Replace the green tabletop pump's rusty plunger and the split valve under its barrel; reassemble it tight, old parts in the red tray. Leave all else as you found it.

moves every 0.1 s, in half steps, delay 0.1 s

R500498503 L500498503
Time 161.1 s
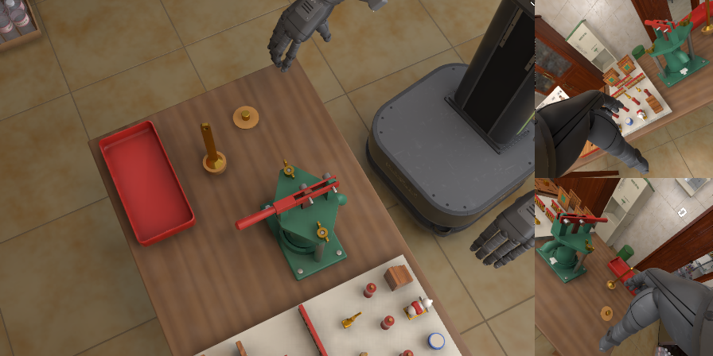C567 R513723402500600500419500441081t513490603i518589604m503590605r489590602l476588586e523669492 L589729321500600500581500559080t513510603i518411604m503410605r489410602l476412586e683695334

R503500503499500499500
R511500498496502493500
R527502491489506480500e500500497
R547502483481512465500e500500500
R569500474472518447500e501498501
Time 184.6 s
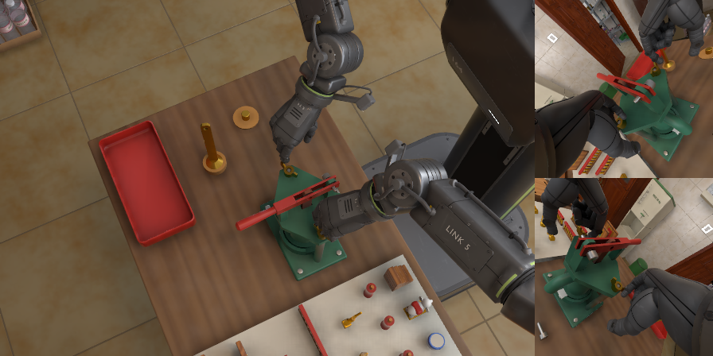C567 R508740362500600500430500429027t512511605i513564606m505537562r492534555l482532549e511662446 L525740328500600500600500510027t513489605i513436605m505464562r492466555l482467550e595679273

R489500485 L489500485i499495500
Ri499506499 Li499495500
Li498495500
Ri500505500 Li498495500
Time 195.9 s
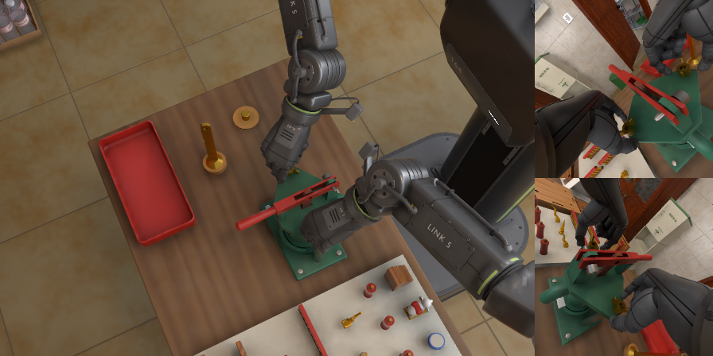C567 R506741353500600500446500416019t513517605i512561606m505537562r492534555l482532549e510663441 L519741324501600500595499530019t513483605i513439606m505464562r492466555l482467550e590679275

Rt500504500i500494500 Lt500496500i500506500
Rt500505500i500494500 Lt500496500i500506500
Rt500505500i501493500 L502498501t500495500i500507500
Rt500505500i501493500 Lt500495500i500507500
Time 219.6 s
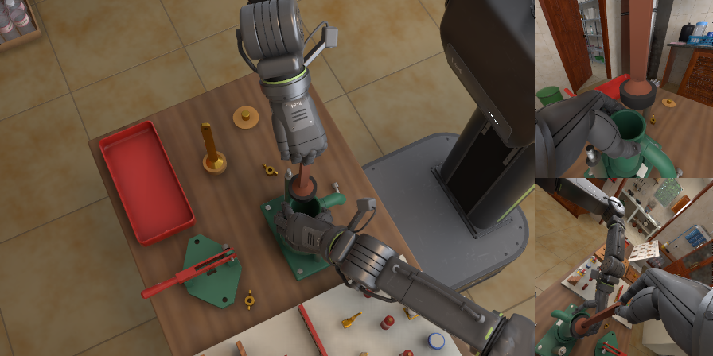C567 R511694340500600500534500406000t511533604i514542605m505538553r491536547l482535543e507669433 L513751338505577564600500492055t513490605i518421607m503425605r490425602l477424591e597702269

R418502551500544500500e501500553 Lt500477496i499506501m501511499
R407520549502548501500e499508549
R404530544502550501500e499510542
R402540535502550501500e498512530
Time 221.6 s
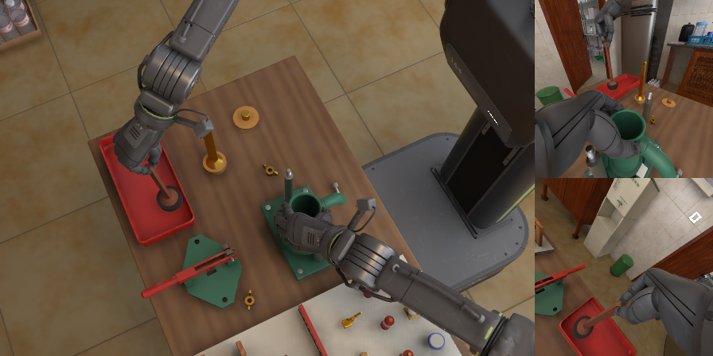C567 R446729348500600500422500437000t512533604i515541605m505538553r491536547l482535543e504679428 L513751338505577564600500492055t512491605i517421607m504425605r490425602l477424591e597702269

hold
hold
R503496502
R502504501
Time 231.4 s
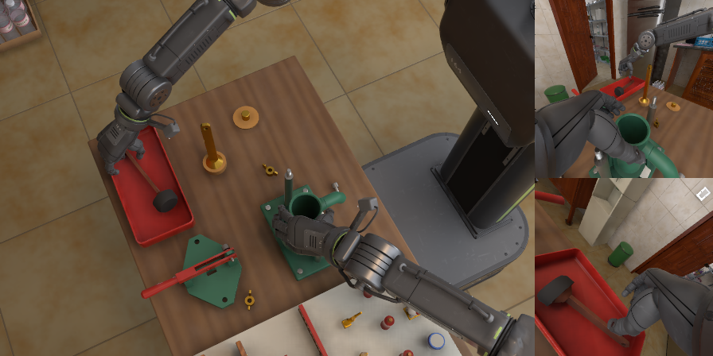C567 R427767368500600500421500439027t513512604i512566605m505536562r491534556l482533550e500704429 L513748336501576565600500498070t513501605i518418606m503418605r490418602l476417589e598700268

Lt500497500m500505500r500506500
Lt500497500i500503500m500505500r500505500l501504502
Li500503500m500505500r500505500l501504501
L502500501t500497500i500503500m500505500r500505500l500504501
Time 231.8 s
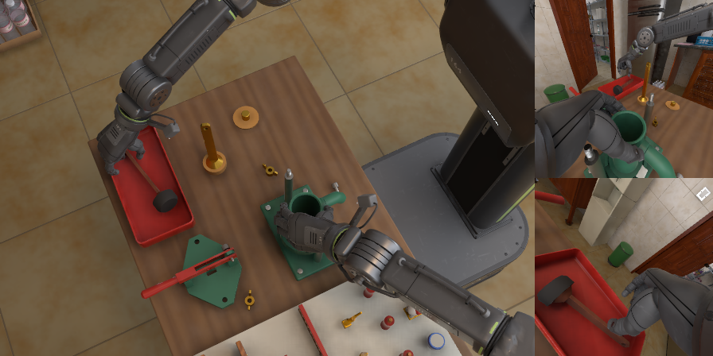C567 R427767368500600500421500439027t513512604i512566605m505536562r491534556l482533550e500704429 L513750338501576565600500498061t513498605i518423606m503425605r490426602l477422591e597701269

Li500503500m500500499r500505500l500506500
Lt500497500i500503500m500499500r500505500l500506500
Li500503500r500505500l500505500
Lt500502499r499500500l500505500
Lt500492500i500503500m500503500l500498500
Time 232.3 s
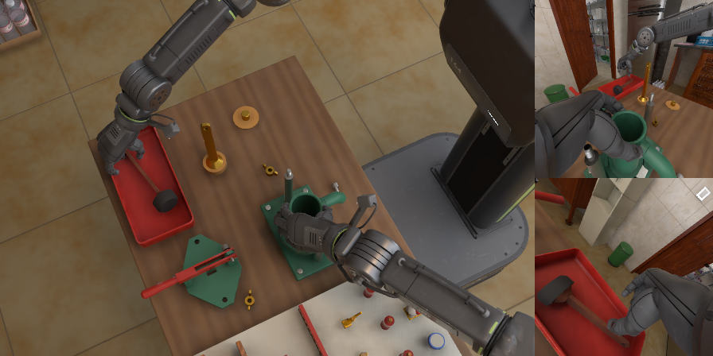C567 R427767368500600500421500439027t513512604i512566605m505536562r491534556l482533550e500704430 L513750338501576565600500498057t513496605i518427606m503425605r489431602l477432592e597701269

Lt502471496i499514499m500509499r500501500
Lt504453486i499524496m500514497r501505500
Lt505450482i499528495m500515497r501507499
Lt505450480i499531493m501518497r501509499l500501500
Lt505450479m501519496l500503500
Ll500503500
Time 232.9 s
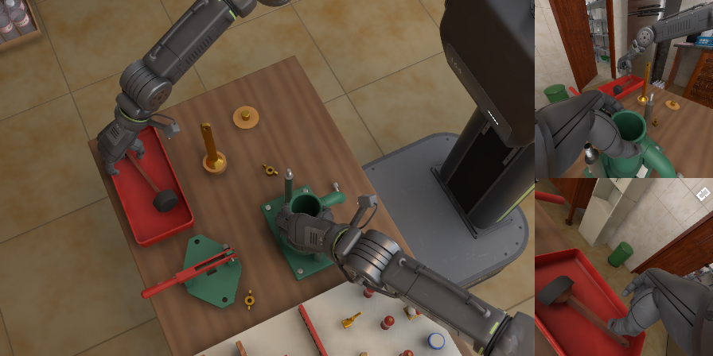C567 R427767368500600500421500439027t513512604i512566605m505536562r491534556l482533550e500704429 L513750338501576565600500498051t513492605i517428606m503427605r489432602l477431592e597701269

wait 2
L502484501
L502472501
L502462501
L503458502
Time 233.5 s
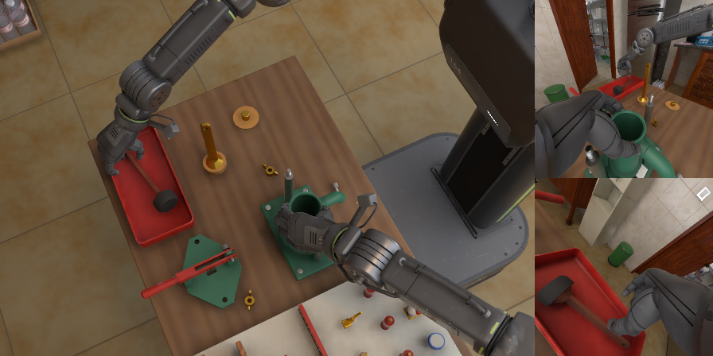C567 R426767368500600500421500439027t513512604i512566605m505536562r491534556l482533550e500704429 L513749338501576564600500498051t512491605i517428606m503427605r489432602l477432592e598701269

L504464501
hold
hold
hold
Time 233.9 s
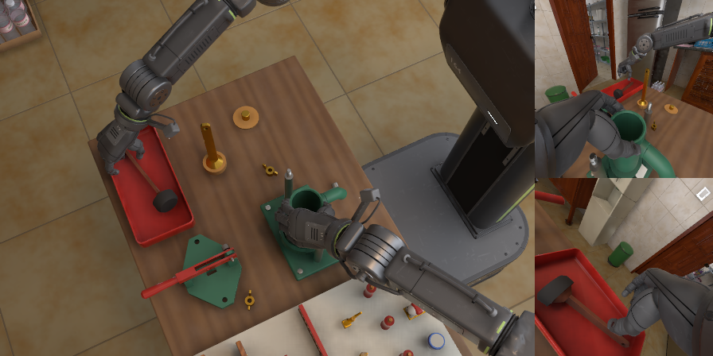C567 R426767368500600500421500439027t513512604i512566605m505536562r491534556l482533550e500703430 L513744338501576564600500498051t512491605i517428606m503427605r489432602l477432592e598699268

hold
L502480501
L502462501
L502438501
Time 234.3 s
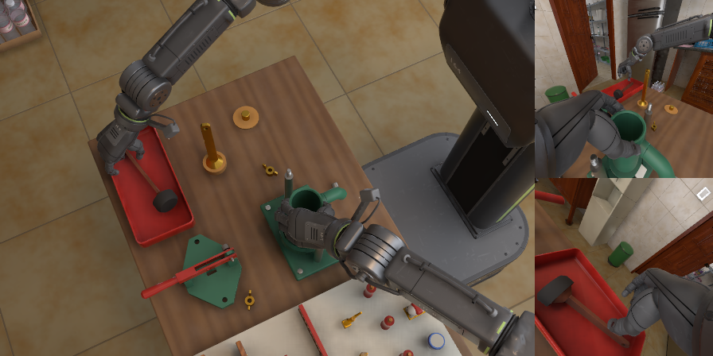C567 R426767368500600500421500439027t513512604i512566605m505536562r491534556l482533550e500703430 L513743337501576564600500498051t511492605i517428606m503427605r489432602l477432592e599699268

L503420502e500468503
L503406502e503460502
L503396502e502458504
L504392501e501460506
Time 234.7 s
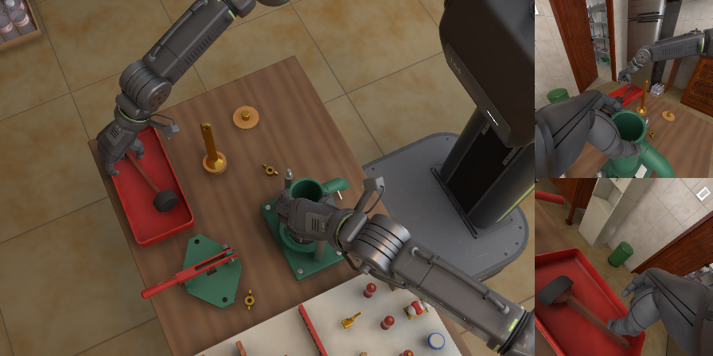C567 R426767368500600500421500439027t513512604i512566605m505536562r491534556l482533550e500703430 L513731338501577564600500499051t511492605i517428606m503427605r489432602l477432592e600694268

L503396500e501464506
L503414500t508450479r500508499
L503436502
L503462502
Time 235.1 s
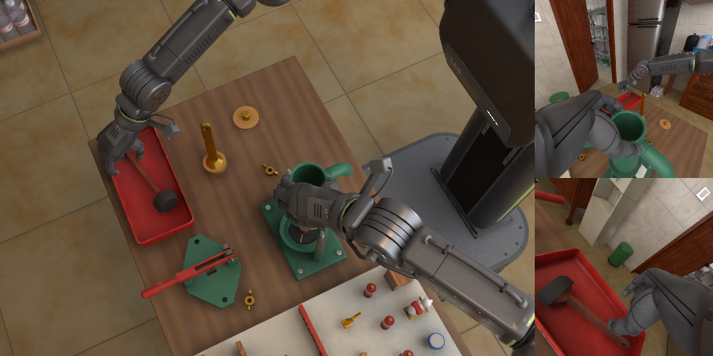C567 R427767368500600500421500439027t513512604i512566605m505536562r491534556l482533550e500704430 L513716337501577564600500499051t512492605i517428606m503427605r488432602l477432592e600688269

hold
hold
hold
R512492484 L504480495
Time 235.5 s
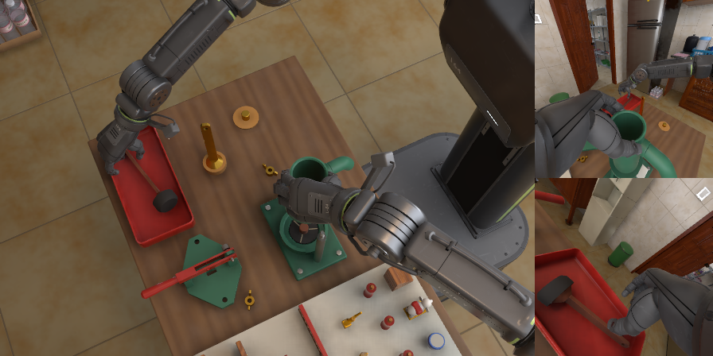C567 R426767368500600500421500439027t513512604i512566605m505536562r491534556l482533550e500704430 L513713338501576564600500498051t513491605i517428606m503427605r488433602l477432592e600686269

R522484464 L507464488
R537476436 L516456467500502500500
R551470416500502500500 L527460443500504500500
R569466402e509464447 L536472417500506500500t505450479r501508499
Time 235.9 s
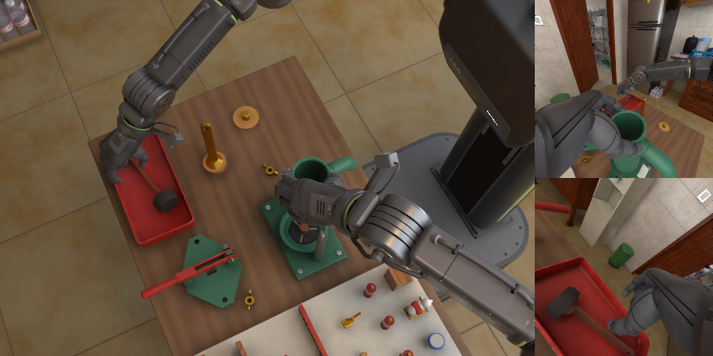C567 R430765362500600500421500439027t513512604i512566605m505536562r491534556l482533550e501702427 L514708335501577564600500498051t513491605i517428606m503427605r488433602l477432592e602686269

R581466396 L543482400500506500500
R594466398 L546494393500508500500e561528485
R604470405500502500500 L547500391500508500500e561524488
R615474418 L545504394500508500500e553520492
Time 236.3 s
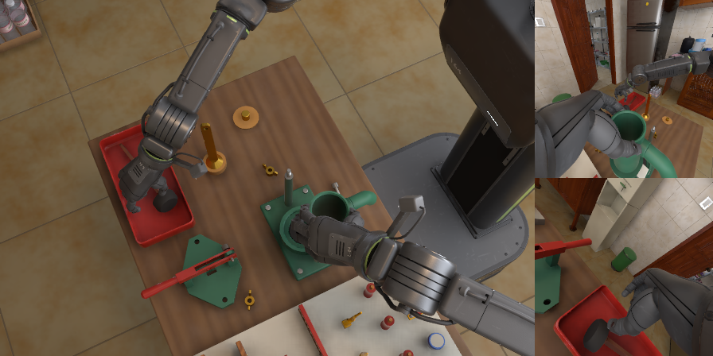C567 R443759344500600501421500439027t513512604i512566605m505536562r491534556l482533550e502695419 L521706318503577564600500494051t513492605i517428606m503427605r488433602l477432592e611690266

R621480430e513466472 L542506405e546518494
R630488444500502500500e509476484 L534506423501504498500e534514498
R633492456e504490491 L525504446
R639498473498502499500e502490497 L514500471498502499500
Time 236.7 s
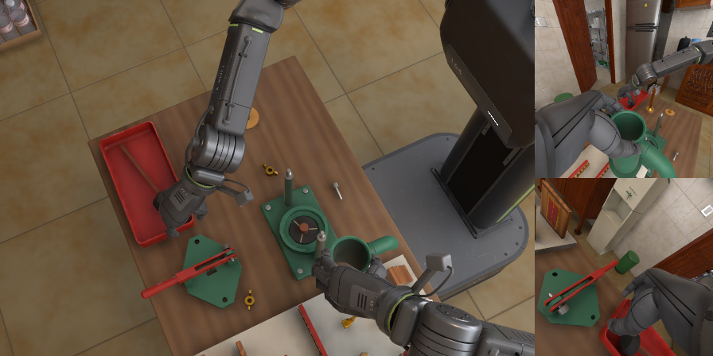C567 R463757332499600501420500440027t513512604i512566605m505536562r491534556l482533550e504688415 L527708303505576565600500491051t513492605i517428606m503427605r488433602l477432592e620693265

R641504487e504488495 L507496490498502499500
R642512499498502499500e505486494
R641520514e505488494
R639528527e504492495
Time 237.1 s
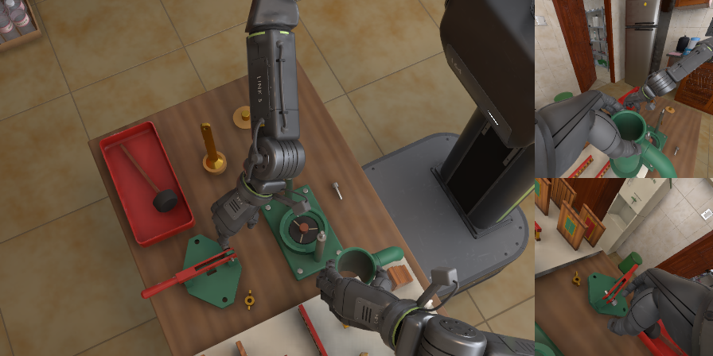C567 R485758329499600500419499441027t513512604i512566605m505536562r491534556l482533550e505685414 L528709300506576564600500490051t513492605i517428606m503427605r488433602l477432592e622693265

R633534538e497512500
R617540543e491536506 Lt504450479i500531493m501518497r502508499
R595542542501502498500
R567540534
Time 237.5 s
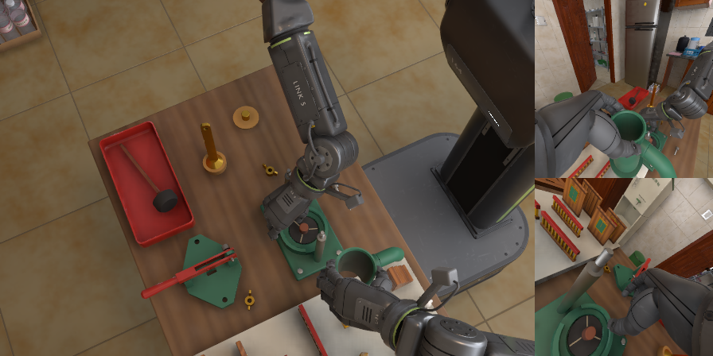C567 R507764335499600500419499441027t513512604i512566605m505536562r491534556l482533550e505686414 L528708300506576564600500490051t511491605i517428606m503427605r488433602l477432592e621693265

R541536522
R521524513
hold
hold
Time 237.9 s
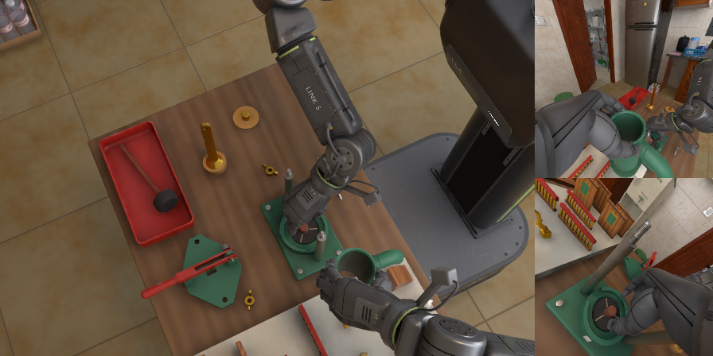C567 R513769338500600500419500442027t513512604i512566605m505536562r491534556l482533550e504691414 L528709300506576564600500490051t510492605i518428606m503427606r489432602l477432592e621693265

Lt508450479
hold
hold
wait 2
L502492504t509450479r501508499
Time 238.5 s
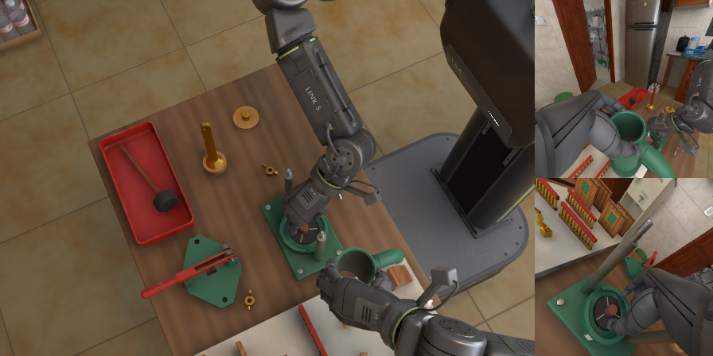C567 R513769338500600501419500442027t513512604i512566605m505536562r491534556l482533550e504692414 L528709300506576564600500490051t510492605i518428606m503427606r489432602l477432592e621693265

hold
hold
L502494504
hold
